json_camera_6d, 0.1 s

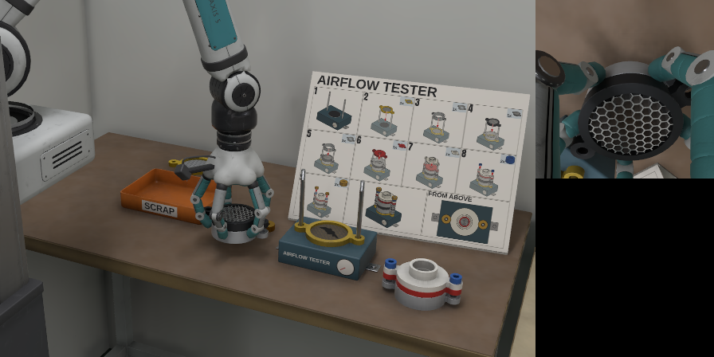R -63 79 1381, -3 91 40, 40 -36 84, 80, tips 0 -39 146, 42 -13 146, 31 43 146, -31 43 146, -42 -13 146. Camera 690, 2 -91 -40
{"arm": {"position": [-0.063, 0.079, 1.381], "rotation": [-0.918, -0.185, 0.352, 0.396, -0.359, 0.845], "gripper": 0.080, "thumb": [0.000, -0.039, 0.146], "index": [0.042, -0.013, 0.146], "middle": [0.031, 0.043, 0.146], "ring": [-0.031, 0.043, 0.146], "little": [-0.042, -0.013, 0.146]}}

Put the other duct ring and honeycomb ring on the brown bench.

{"arm": {"position": [-0.063, 0.082, 1.382], "rotation": [-0.918, -0.185, 0.351, 0.396, -0.360, 0.845], "gripper": 0.065, "thumb": [0.000, -0.026, 0.141], "index": [0.024, -0.002, 0.140], "middle": [0.017, 0.023, 0.140], "ring": [-0.017, 0.022, 0.141], "little": [-0.023, -0.002, 0.139]}}
